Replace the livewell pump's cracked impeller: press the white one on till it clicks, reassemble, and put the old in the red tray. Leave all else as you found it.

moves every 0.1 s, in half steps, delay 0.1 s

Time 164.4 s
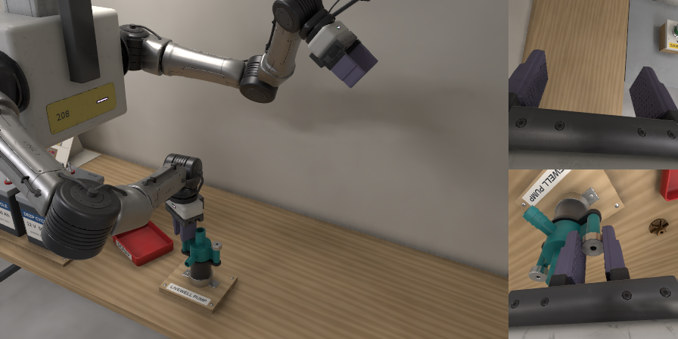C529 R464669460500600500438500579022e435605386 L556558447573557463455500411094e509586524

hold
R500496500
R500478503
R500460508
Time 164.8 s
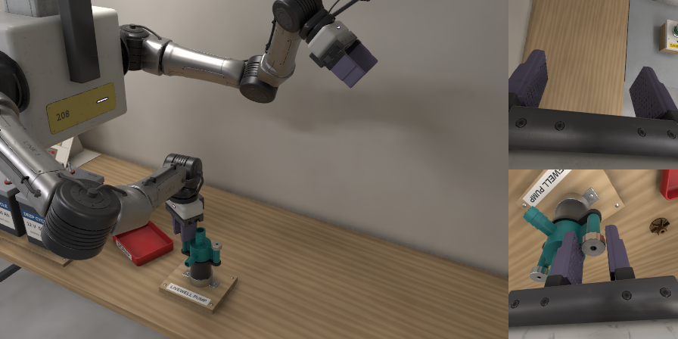C529 R464669460500600500439500580028e435605386 L556558447573557463455500411094e509586524

R501464531
R501480558
R499504586e541512568
R500526600e542524587
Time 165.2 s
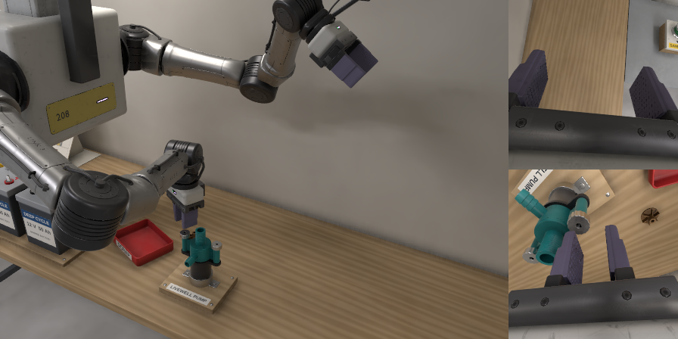C529 R465662465500600500440500580028e440603390 L556558447573557463455500411094e509586524

R500544600
R498556593
R498570585
R499578575
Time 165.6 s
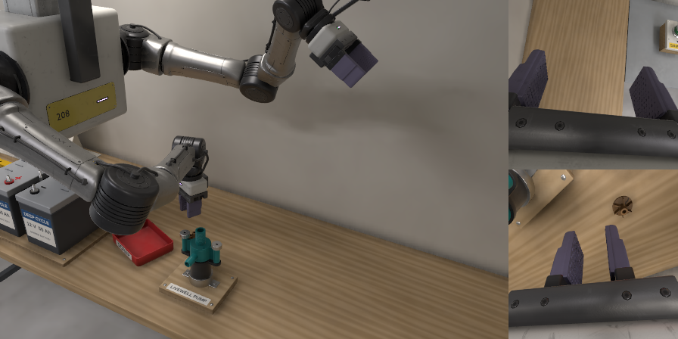C529 R464671488500600500440500580028e447610410 L556558447573557463455500411094e509586524

R501582555
R500580535
R501562517e491528527
R500540506
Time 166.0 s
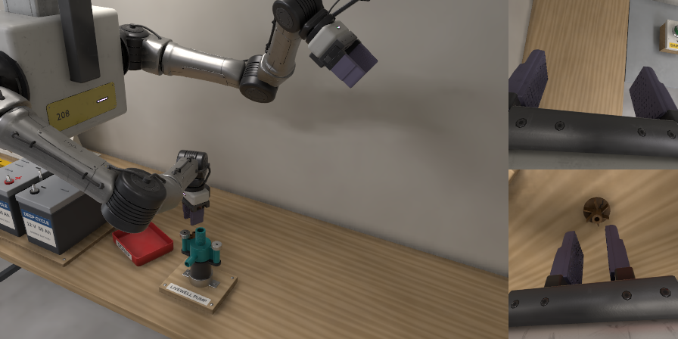C529 R464688501500600500440500580028e445621425 L556558447573557463455500411094e509586524

R500518500
hold
hold
hold
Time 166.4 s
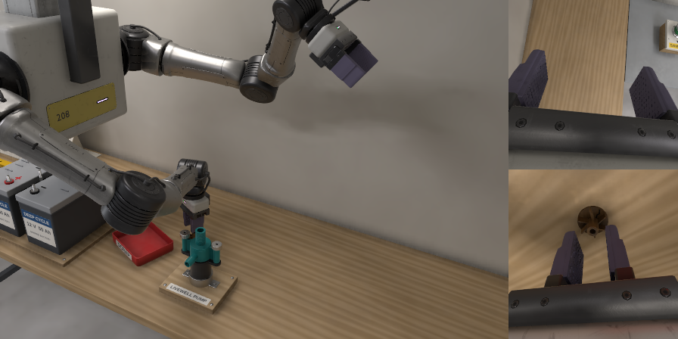C529 R464694502500600500440500580028e445623426 L556558447573557463455500411094e509586524

R503518500500500500504
R504536501
R501536501
R501524499
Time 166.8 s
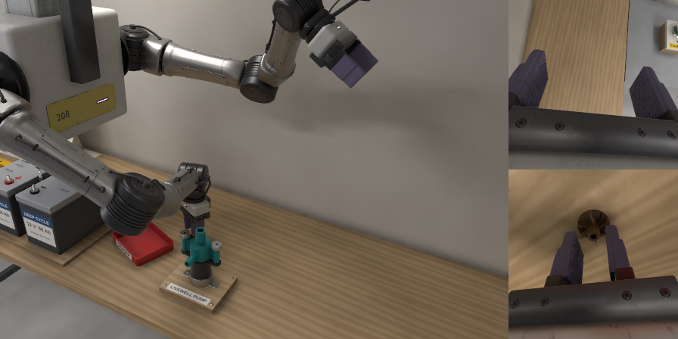C529 R465698502500600500440500580028e444625428 L556558447573557463455500411094e509586524

R501512499
hold
R500500500
hold
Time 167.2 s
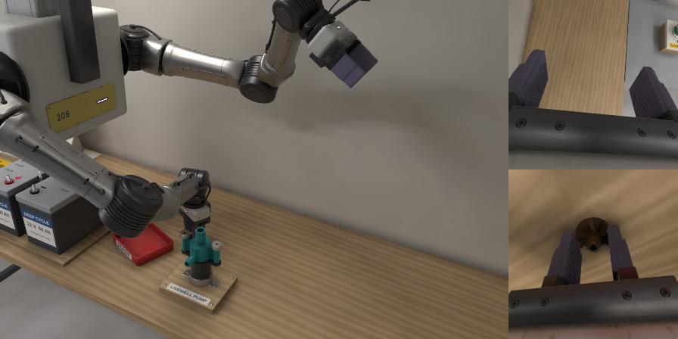C529 R465701502500600500440500580032e443627428 L556558447573557463455500411094e509586524

hold
hold
R500500500501500501468
hold
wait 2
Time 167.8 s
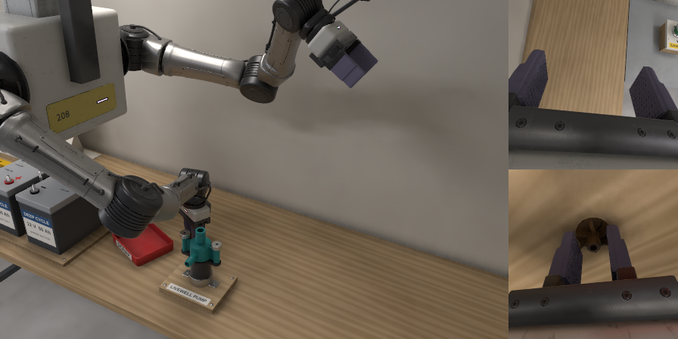C529 R465701502500600500440499580026e443627428 L556558447573557463455500411094e509586524

hold
hold
R497486500
R493462496
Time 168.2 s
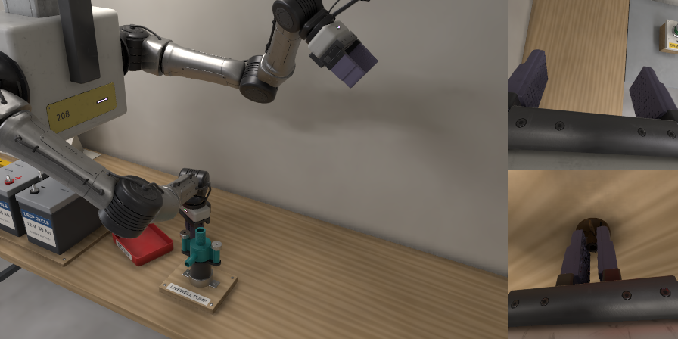C529 R465701502500600500440499580012e443627428 L556558447573557463455500411094e509586524

R475448488
R451446479e505476459
R428456472
R412470465
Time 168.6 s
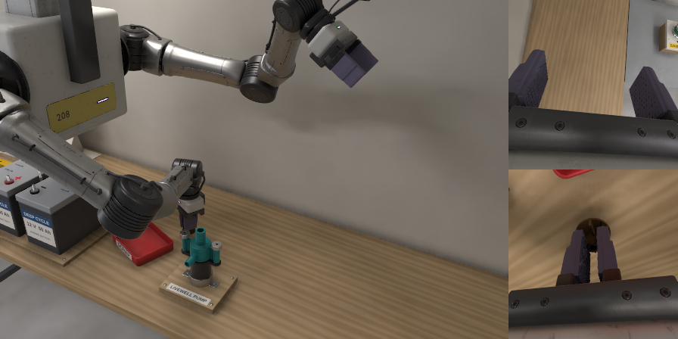C529 R459691500500600501440500580012e444623422 L556558447573557463455500411094e509586524

R405486461
R402500462
R414510467
R435516476
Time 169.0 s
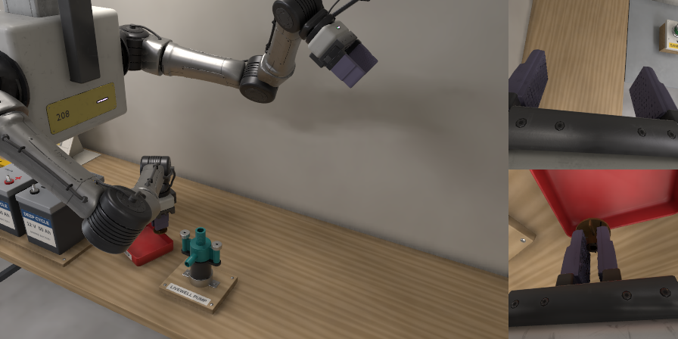C529 R439687491500600501440500580012e440624411 L556558447573557463455500411094e509586524

R463514485e490508488
R487506493
hold
R500500500
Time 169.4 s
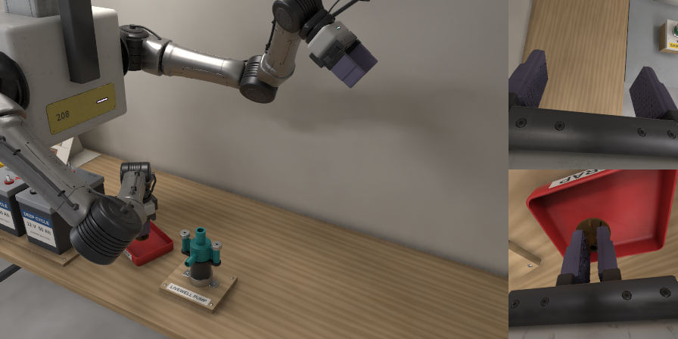C529 R429689488500600500440500580012e437627408 L556558447573557463455500411094e509586524

hold
R500510500
R500528500
R499538501
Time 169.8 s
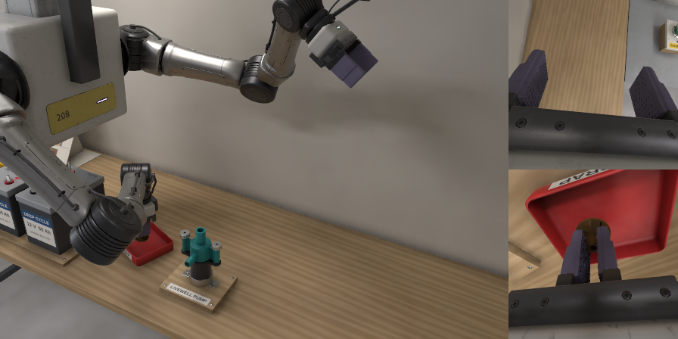C529 R430691488500600500440500580012e436627408 L556558447573557463455500411094e509586524

R499540501
R500532500
R500522500
R500512500
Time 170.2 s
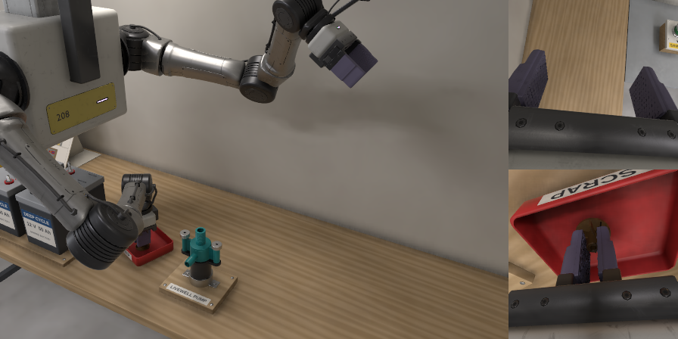C529 R429699488500600500440499580012e434631409 L556558447573557463455500411094e509586524

R500504500
hold
hold
R500500500500500500532
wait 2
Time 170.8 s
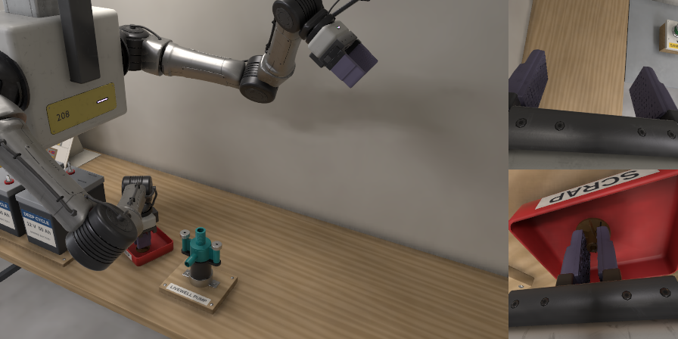C529 R429700488500600500440499580012e433632409 L556558447573557463455500411094e509586524

hold
hold
hold
hold
